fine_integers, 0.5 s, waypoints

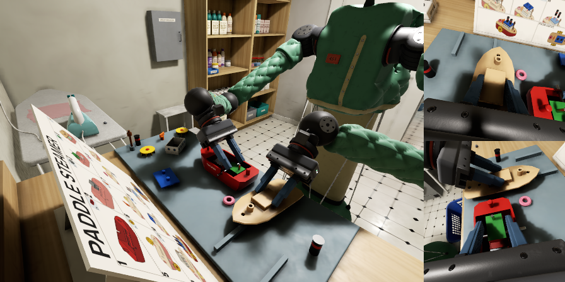R 888 90 963, -5 76 -65, 100 6 0, 42. L 907 229 953, 80 1 -60, 1 -100 0, 40. Camera 1235 442 1300, -53 -70 -48, -80 60 1
88817,8985,96330,-16482,-17514,-7542,4179,90657,22944,95342,-28069,-96,-14034,3982

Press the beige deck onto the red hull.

87635,1992,99139,-19482,-15146,-8852,6779,90462,20591,99958,-29185,5246,-14422,3018
